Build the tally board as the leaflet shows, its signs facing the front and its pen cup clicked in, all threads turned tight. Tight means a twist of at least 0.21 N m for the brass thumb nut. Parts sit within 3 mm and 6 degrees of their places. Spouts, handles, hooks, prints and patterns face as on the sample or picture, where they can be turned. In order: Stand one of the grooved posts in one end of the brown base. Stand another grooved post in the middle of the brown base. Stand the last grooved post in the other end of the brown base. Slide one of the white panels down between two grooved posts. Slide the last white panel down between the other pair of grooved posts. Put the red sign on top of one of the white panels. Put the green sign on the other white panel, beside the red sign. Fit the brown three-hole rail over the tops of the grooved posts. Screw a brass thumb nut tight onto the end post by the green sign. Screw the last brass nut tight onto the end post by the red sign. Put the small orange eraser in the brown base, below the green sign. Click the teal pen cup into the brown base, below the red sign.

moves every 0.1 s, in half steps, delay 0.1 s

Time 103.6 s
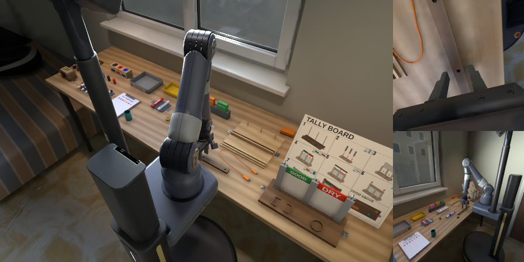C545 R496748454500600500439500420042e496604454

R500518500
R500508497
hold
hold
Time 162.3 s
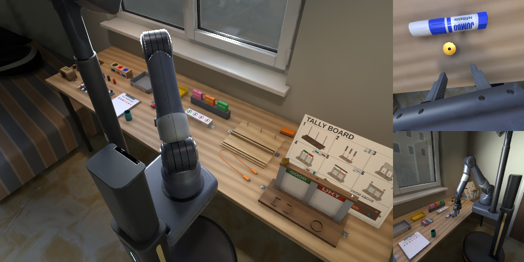C545 R454742479500600500587500451051e461602453

R519490544500502500500
R515508532500502500500
R508518517
R505516506
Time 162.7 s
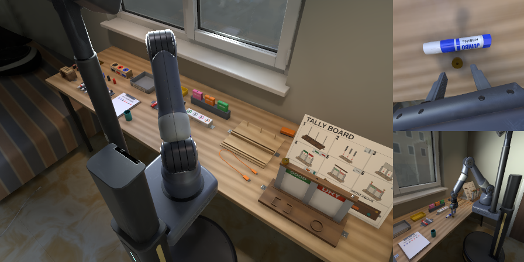C545 R458741489500600500586500450051e464603455

R501508502
hold
hold
R500498497
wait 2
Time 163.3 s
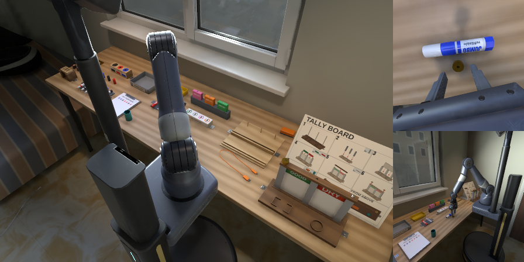C545 R458743490500600500586500450051e464605457

R500510500500500500494
R500524500
R500534500
R502536499
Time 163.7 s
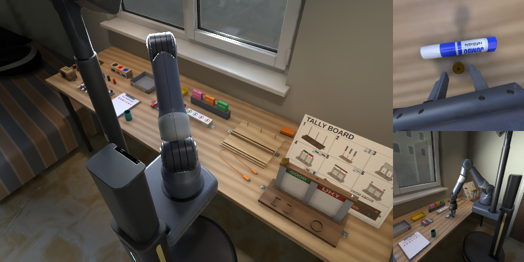C545 R458745490500600500586500450045e464607459

R502528499
R502520499
hold
hold
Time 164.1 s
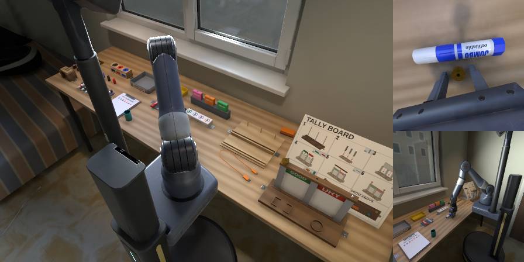C545 R458752490500600499586500450045e463612463

hold
hold
R500500497500500500460
R500500497500500500460
R500498497500500500460
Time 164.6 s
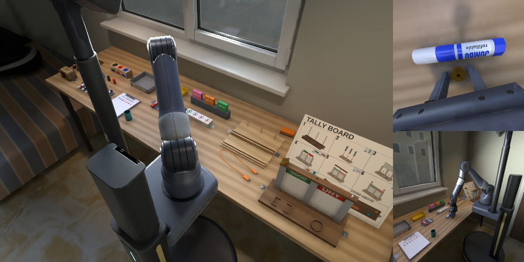C545 R458752490500600500586500450041e463613464

hold
hold
R500500500
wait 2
R502484499
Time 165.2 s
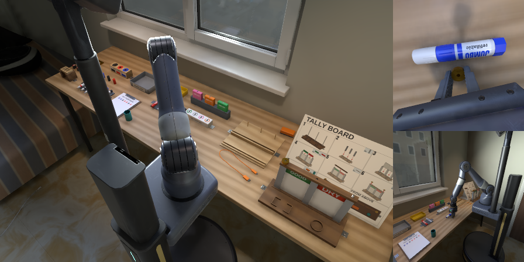C545 R458752490500600499586500450026e463613464

R503466498
R508446494500508500500
R513434487500518500500
R521428481500522500500
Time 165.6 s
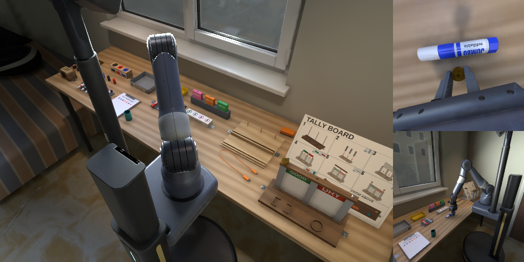C545 R458746489500600500585500448026e464607459

R530430477500520500500
R539434472500522500500
R545438467499524498500
R553442461499524498500
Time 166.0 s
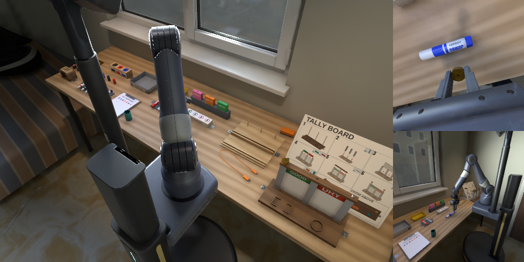C545 R464730485500600500575500434026e470596447

R559444456500524500500
R564450452500526500500
R570454450500526500500
R578456444497528500500
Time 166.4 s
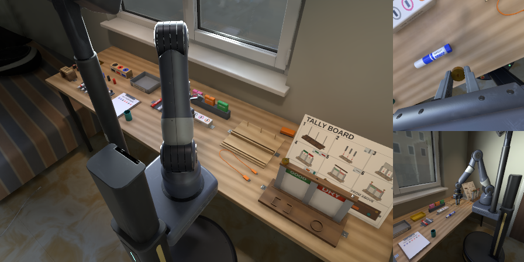C545 R477719476500600500562500421026e477587432

R583458440499530498500
R589460435499532498500
R592464433499532498500
R598468431499532498500
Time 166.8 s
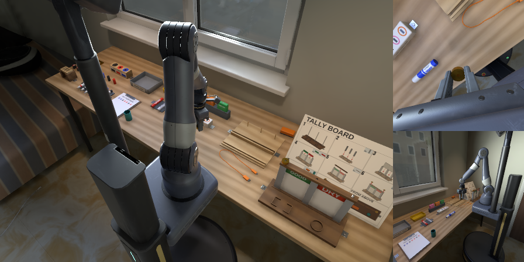C545 R492710465499600500545500411026e482581416

R601470428499534498500
R604472426499536498500
R604474426499536498500
R604478426499534498500
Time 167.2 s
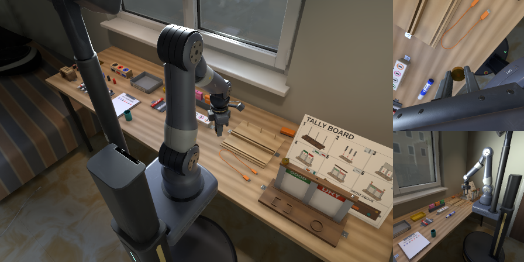C545 R516703448499600500517500402026e484579404

R606480424499534498500
R609480425499536498500
R606482424499536498500
R606484424497534500500
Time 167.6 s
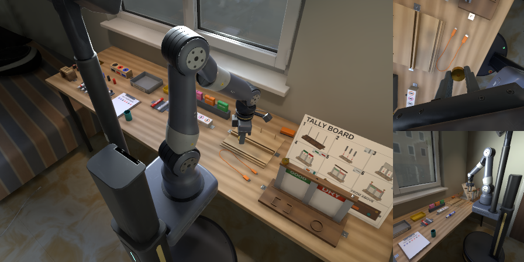C545 R538698432499600501491501400026e488579400

R609484425497534500500
R609484425499536498500
R606486424499536498500
R604486426499534498500
